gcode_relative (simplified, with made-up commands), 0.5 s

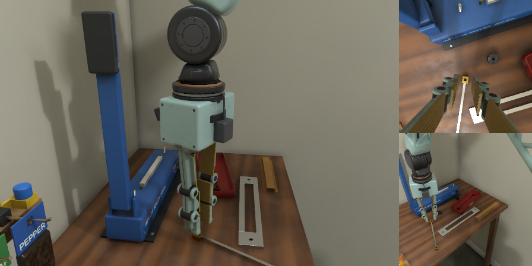R 765 -59 54, 0 -1 -100, -43 -90 1, 30. Camera 692 451 400, 13 -94 -32, -99 -14 1

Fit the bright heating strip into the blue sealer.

G91 G1 X-0.2 Y0.9 Z-7.1
